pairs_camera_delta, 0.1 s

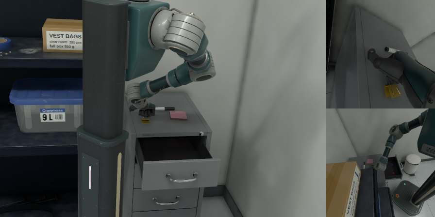R -97 58 1848, -4 87 49, 36 -44 82, 0, tips 73 74 84, 21 42 63, 6 39 63, -10 37 59, -21 38 54. Camera 945, 8 -91 -41

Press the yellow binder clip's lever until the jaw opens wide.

position x=+0 y=+13 z=+0 rotation rx=-0.3 ry=+0.0 rz=+0.4 thumb thumb_x=+1 thumb_y=-1 thumb_z=+1 index index_x=+0 index_y=+0 index_z=+0 middle middle_x=-2 middle_y=+1 middle_z=+6 ring ring_x=+0 ring_y=+0 ring_z=+0 little little_x=+0 little_y=+0 little_z=+1
